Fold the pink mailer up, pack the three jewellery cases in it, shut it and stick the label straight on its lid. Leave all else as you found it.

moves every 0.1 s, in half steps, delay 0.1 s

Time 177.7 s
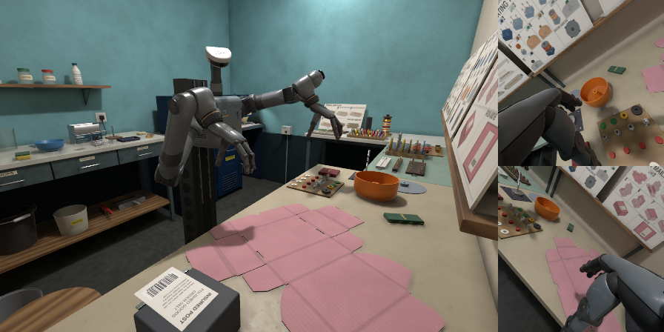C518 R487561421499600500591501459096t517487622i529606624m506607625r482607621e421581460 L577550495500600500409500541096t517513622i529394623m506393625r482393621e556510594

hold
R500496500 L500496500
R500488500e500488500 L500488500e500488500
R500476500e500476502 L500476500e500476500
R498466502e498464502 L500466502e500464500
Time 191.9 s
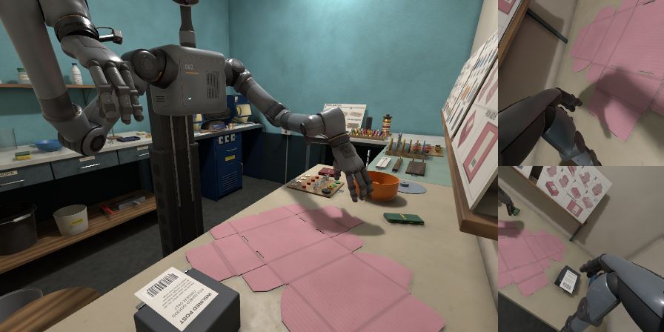C518 R438516357499600500579501439096t517487622i529606623m506607625r482607621e382536409 L578580424519595523473482595096t517513622i529394623m506393625r482393621e529531518

L477492480488486525500e499500492
L485494485491492519500
L493494491493496512500
hold
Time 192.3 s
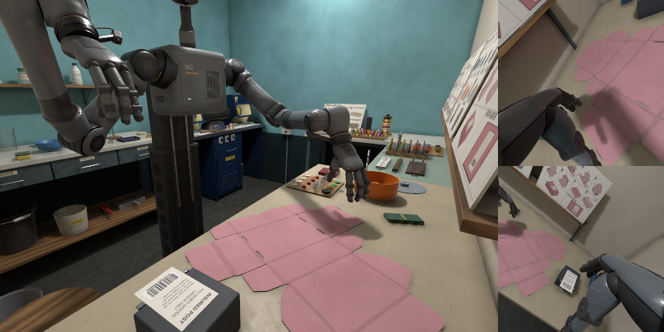C518 R438516357499600500579501439096t517487622i529606623m506607625r482607621e382536409 L572579419497599514467485593096t517513622i529394623m506393625r482393621e529531516

L498500500
hold
hold
hold
R502500500
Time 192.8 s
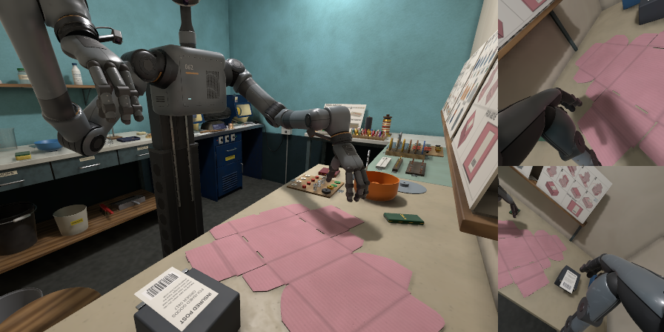C518 R438516357499600500579501439096t517487622i529606623m506607625r482607621e382536409 L571579419495599513466486593096t517513622i529394623m506393625r482393621e529531516

R508500503498496498500
R516502505494490496500e496500504
R526502506492484495500e492500505
R533502510491478491500e491500507
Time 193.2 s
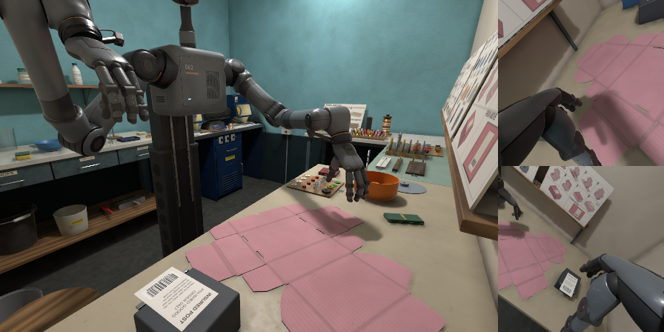C518 R440517357501600497583498444096t517487622i529606623m506607625r482607621e382537410 L571579419495599513466486593096t517513622i529394623m506393625r482393621e529531516

R543502515487472487500e489504511
R551504520485468485500e489506513
R558500524485466481500e487504515
R564500533486466475500e485504517
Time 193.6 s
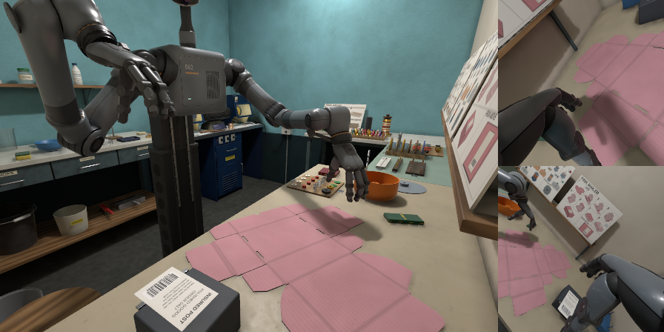C518 R451517361512599489592485464096t517487622i529606623m506607625r482607621e380537412 L571578419495599513466486593096t517513622i529394623m506393625r482393621e529531516

R567496539484464471500e482508521
R569492545484464465500e482506523
R569488549489468459500e480506525
R565482549491472455500e478506526
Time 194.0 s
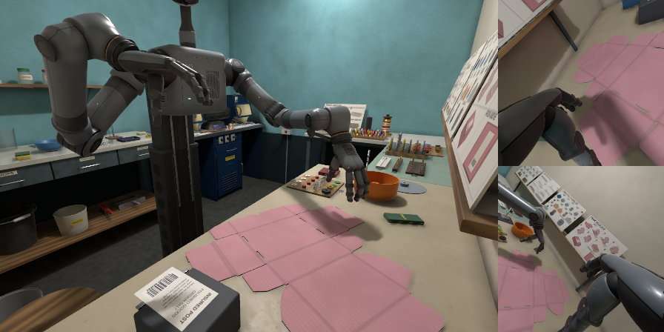C518 R467516369538591484592460492096t517487622i529606623m506607625r482607621e376537415 L571579419495599513466486593096t517513622i529394623m506393625r482393621e529531516

R559476546495478452500e478504528
R549476540500488450500e476504530
R540476527504498450500e476506532
R529480510510508451500e475504534
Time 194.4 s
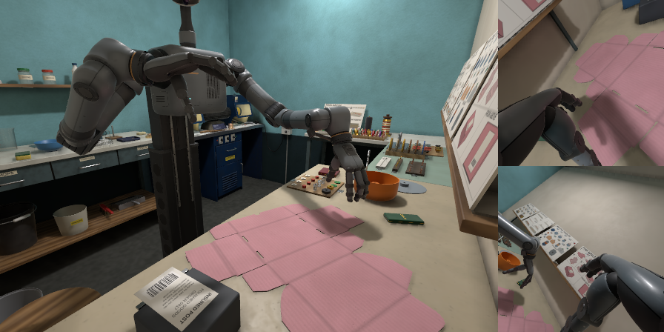C518 R481510378569571488572431505096t517487622i529606623m506607625r482607621e371538421 L571579419495599513466486593096t517513622i529394623m506393625r482393621e529531516

R519490491515518455500e475500536
R512504473521528461500e480500533
R515510457524534468500e493504518
R530518446528536476500e510508495
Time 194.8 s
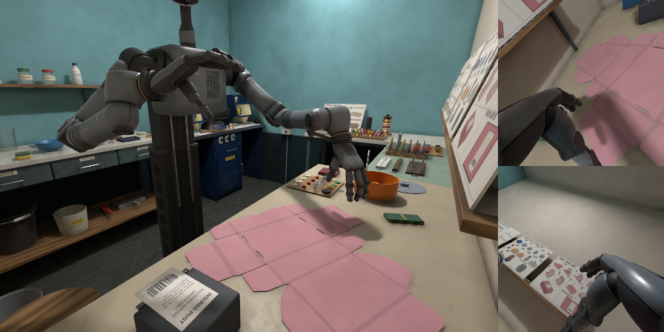C518 R485508375586548483546413486096t517487622i529606623m506607625r482607621e365538428 L571578419495599513466486593096t517513622i529394623m506393625r482393621e529531516

R542532441529536486500e526508478
R546558441530536500500e532506472
R544588449533534514500e532506472
R539614463532532528500e532504472
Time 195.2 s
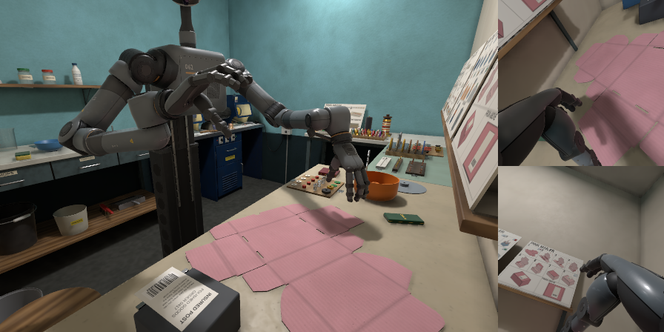C518 R494518362582548471533417456096t517487622i529606623m506607625r482607621e369539424 L571579419495599513466486593096t517513622i529394623m506393625r482393621e529531516

R532634472529528542500e536504473
R525644484526520554500e540506473
R518650501524510562500e542504473
R509646521521500568500e540502473
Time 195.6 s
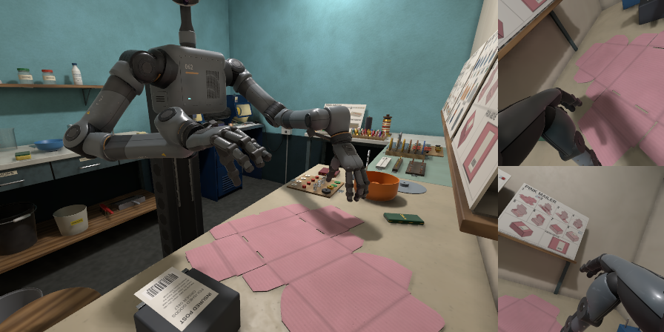C518 R499549357555578472547443433096t517487622i529606623m506607625r482607621e377541418 L571579419495599513466486593096t517513622i529394623m506393625r482393621e529531516

R497632538521490568500e538502475
R483610543522486562500e531500480
R468578532520490552500e523498486
R453542513521500538500e511498493
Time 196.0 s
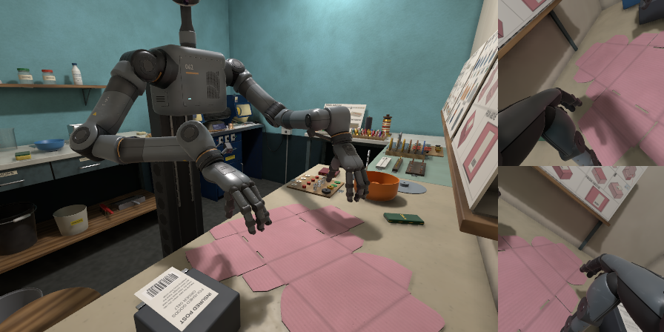C518 R496577365513598489570483431096t517487622i529606623m506607625r482607621e385541414 L571579419495599513466486593096t517513622i529394623m506393625r482393621e529531516

R444512494520508526500e498500500
R443494486519510517500e494500502
R449488488517510513500e492500503
R458488493513508509500e494498504
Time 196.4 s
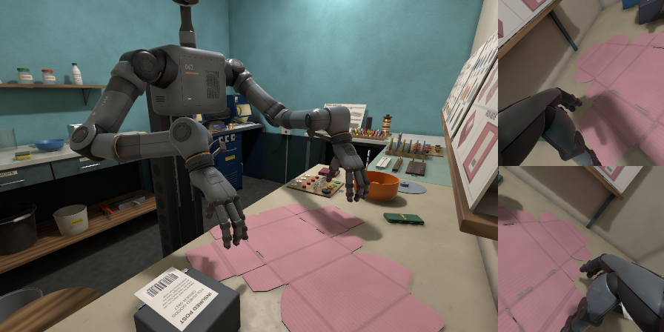C518 R483580365495600504567506426096t517487622i529606623m506607625r482607621e386541413 L571579419495599513466486593096t517513622i529394623m506393625r482393621e529531516

R472492494508506507500e496498502
R482496497506504504500e498500500
hold
R498500500500500502500
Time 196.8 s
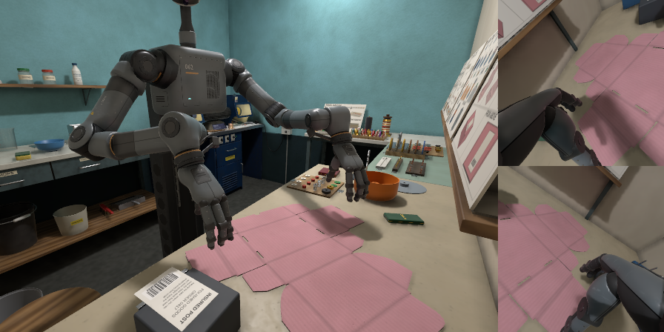C518 R477579364492599511564514424096t517487622i529606623m506607625r482607621e384541414 L571579419495599513466486593096t517513622i529394623m506393625r482393621e529531516

hold
hold
R511524483 L511524483
R521548465 L521550465
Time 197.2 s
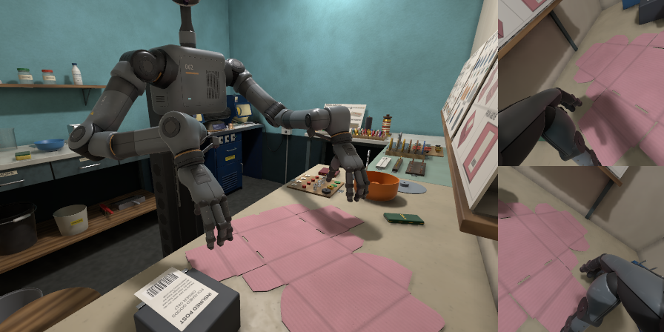C518 R477579363491599510564514424096t517487622i529606623m506607625r482607621e384541414 L572579419495599513466486593096t517513622i529394623m506393625r482393621e529531516

R521558465 L521560463
R516558475 L514558473
R507552488 L507550486
R502542498 L502544498
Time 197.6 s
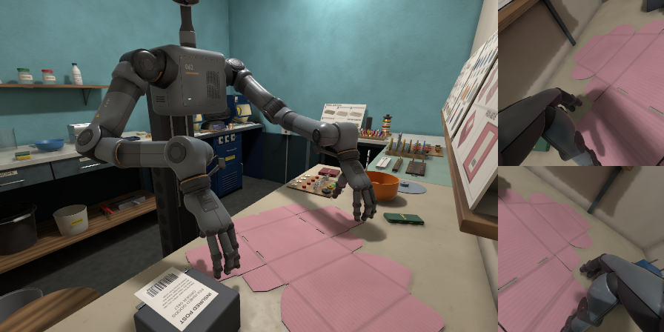C518 R481592357490599511564515425096t517487622i529606623m506607625r482607621e390542413 L575592412494599514466485593096t517513622i529394623m506393625r482393621e526526505

R500532502 L498534502
R500524500 L500526502
R500514500
L500510502
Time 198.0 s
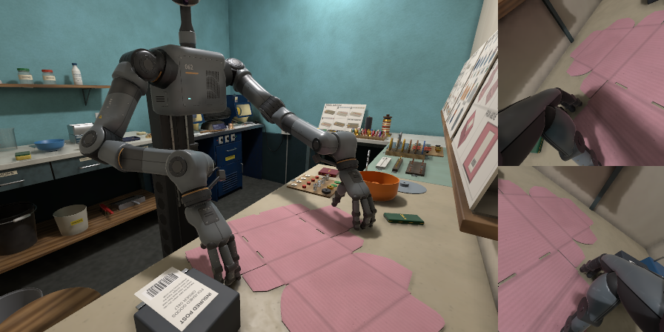C518 R481598357491599510564514424096t517487622i529606623m506607624r482607621e392544414 L576597412496599512466487593096t517513622i529394623m506394624r482393621e523525500

Lm500498500
hold
R500504502
R495504508 L495508510m500497500
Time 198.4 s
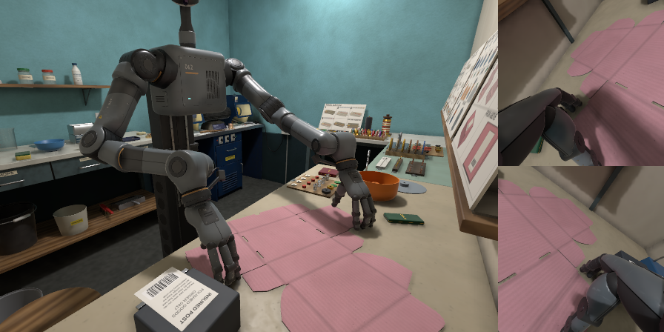C518 R481598357491599510564513424096t517487622i529606623m506607624r482607621e391544414 L576598411496599512466488593096t517513622i529394623m506395624r482393621e523525500

R493504514 L491506517
R486504523502494500500 L484504523504498502500m500498501
R480504531502486500500 L480502529504496502500
R471504538502478502500m500497501 L475502534502494502500m500503502
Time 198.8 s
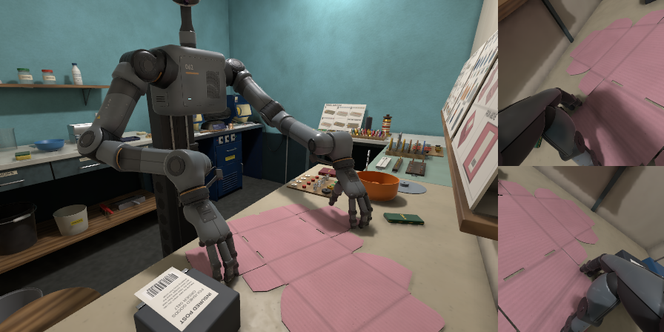C518 R479598360491599509567513426096t517487622i529606623m506609624r482607621e389544416 L573598415496599512465487593096t517513622i529394623m506388624r482393621e524529506

R467504542502470502500m500496501 L469504538502492502500m500504501
R467504546502466502500 L463504545504490502500m500505501
R467504546504468502500m500496501 L456504553504488502500m500505501
R467504542504470502500m500496501 L452504559502486502500m500505501
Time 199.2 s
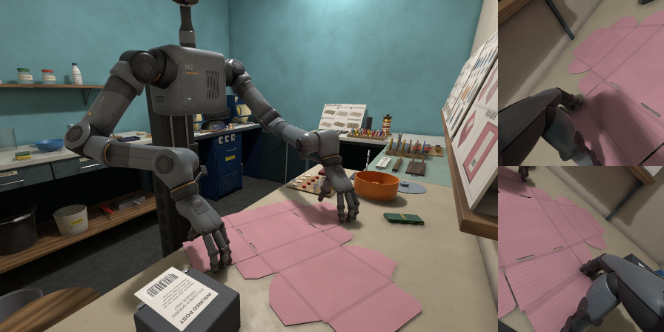C518 R472598369489599506581513443096t517487622i529606623m506608624r482607621e379541418 L566597423495599512459487590096t517513622i529394623m506391625r482393621e522538518

R471504536502474502500 L452504561502486502500
R484504523502484502500 L450504559502486502500m500504500e475528564
Rm500497501 L450504559504486502500
R498504502 L452504559504486502500
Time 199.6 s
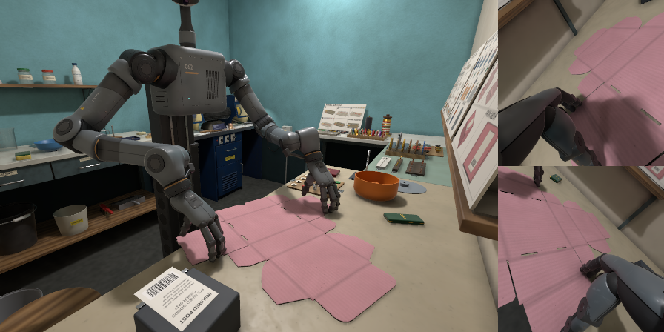C518 R468598375488599505589513456096t517487622i529606623m506606625r482607621e371537418 L556597436494599511450488585096t517513622i529394623m506394625r482393621e517546534

Rm500499501 L452504559502486502500
L452504559502486502500
L450504559504486502500
Rm500499500 L452506559504486502500
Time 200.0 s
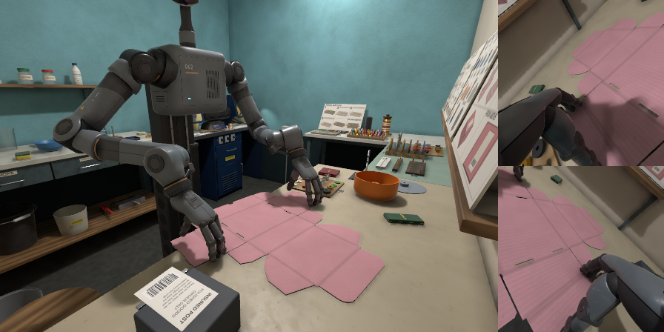C518 R468598375488599505589513456096t517487622i529606623m506606625r482607621e371536418 L545597448493599510441488580096t517513622i529394623m506394624r482393621e509551547

Rm500499500 L456506555504486502500
L465504546504488502500m500502501
Rm500500501 L471504538504492502500
L476506532502494502500m500502501
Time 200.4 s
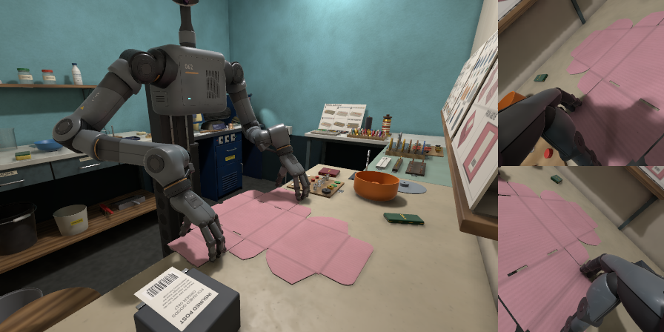C518 R468598375488599505589513456096t517487622i529606623m506606625r482607621e371536418 L536597458492599509434487574096t517513622i529394623m506393624r482393621e500553557

L480506527502494502500
L487506517
Rm500501500 L495506508504498502500
hold
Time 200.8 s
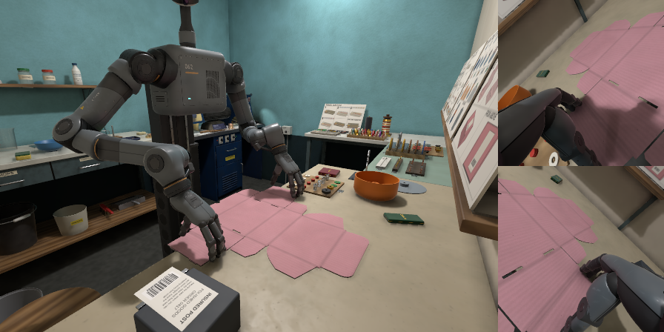C518 R468598375488599505589513456096t517487622i529606623m506606625r482607621e371536418 L533597463492599509432488572096t517513622i529394623m506392624r482393621e496553562

Rm500501499
R500500500 L500500502t500497501i500503501m500502501r500503500
R502476498 L502478500t500492501i499508501m500501500r501508500
R510448497 L504454496502502502500t500489502i499511501r501512500
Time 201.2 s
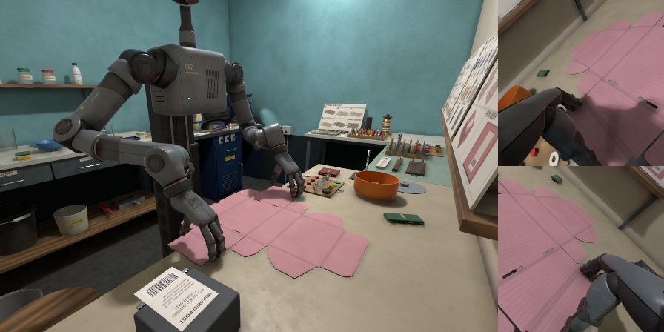C518 R468597375488599506589514456096t517487622i529606623m506607624r482607621e371536418 L533597463491599510432487572096t517512622i529395624m506393625r482395621e496553562

R532436504 L489448491498512500500t500489501i499512500r501512500
R555440516 L469460490494522500500t500487500i499512500r501512500
R584460532502498500500 L457478491492530499500t500489500i499512500r501512500
R607480544 L452494493492534497500t500489500i499512500r501512500
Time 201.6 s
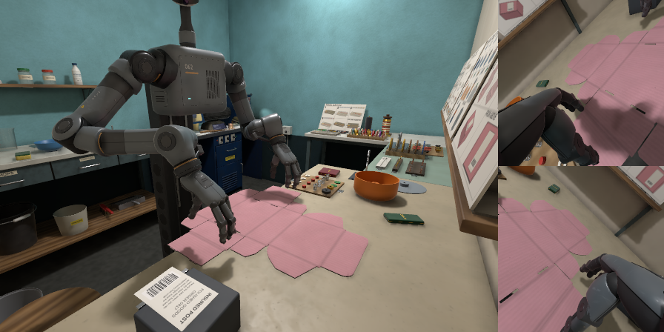C518 R477585377488599506589514456096t517487622i529606623m506607624r482607621e375535414 L528587460492599508441489580078t517496624i527411625m506393624r484410621e498553562

R615488548500498500500 L449500490492534497500t500488500i499512500r501512500
R615490550498496500500 L449502490492534499500t500487500i499512500r501512500
R615490548 L448500492492534499500t500489500i500505500r500505500
R615490548500498498500 L446502492492534499500i500505500r500505500
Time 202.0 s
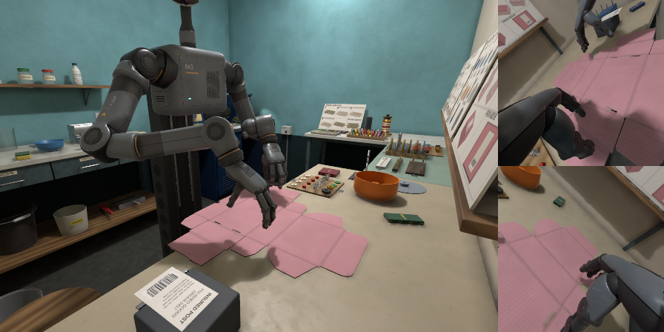C518 R503582387487599506590514458096t517487622i529606623m506607624r482607621e396541409 L517587458496600504464495593057t517482624i526426625m506393624r485425621e498551567

R615490550500498498500 L447500490492534499500t500496499i500504499m500505500r499491500
R615490550500496500500 L448502492492534499500t500502500i500502500m500503500r500502500
R615490548 L448500492492534499500t500499500i500501500m500507500r500504500
R615490548500498498500 L451500490492534499500m500511500r500505500
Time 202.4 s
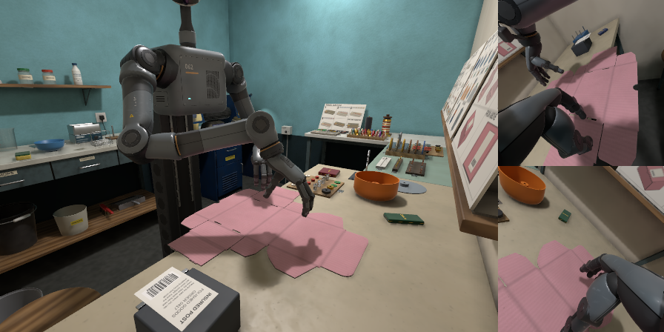C518 R528580398486599506590515460096t517487622i529606623m506607624r482607621e421543410 L505587456497600499490501599049t517479623i526429624m506397624r485423621e500549570

R615490548500498498500 L449500490490534499500m500512500r500504500
R615490548500498498500 L448502492490534497500m500512500
R615492550500498498500e604450528 L448500492492534497500m500512500
R605492548498496498500e595438523 L453500491492532499500m500512500
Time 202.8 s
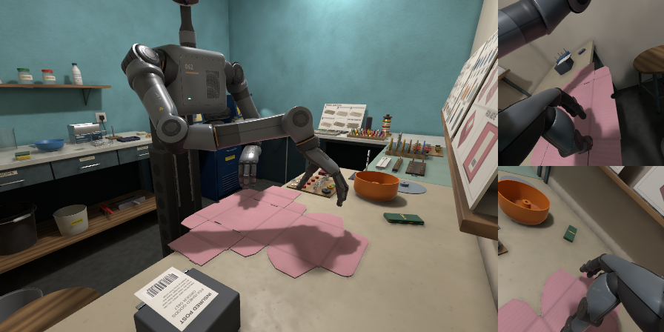C518 R554578409486599506591515461096t517487622i529606623m506607624r482607621e446536416 L494587454498600493516508598041t517477624i526429625m506411624r485429621e504548570

R564494527e555458514 L470500494496520502500m500512500
R520498505500500496500 L490500499m500512500
R498502498 L498500500500500500500t500492498i500505499m500501500
Lt501480495i499511498m500501499
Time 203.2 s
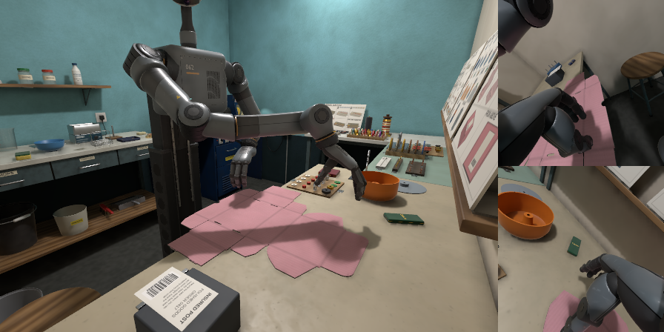C518 R566577413486599505592514462096t517487622i529606623m506607624r482607621e460527419 L489587453497599490528510595033t517477624i526430625m506426624r485429621e507547569

Lt500501500i500499500m500503500
hold
hold
Lt499506501m500502500
